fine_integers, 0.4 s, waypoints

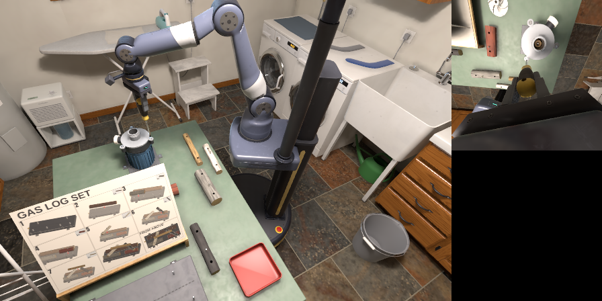R 533 93 1132, 0 1 -100, 79 -62 -1, 31. Base. Camera 197 848 1724, 0 -68 -74, -100 -4 5
53256,9256,113161,-28205,-13695,-10,3108,0,0,0

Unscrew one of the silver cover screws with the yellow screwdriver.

53159,9281,112469,-22547,-21868,-92,2161,1,3,0
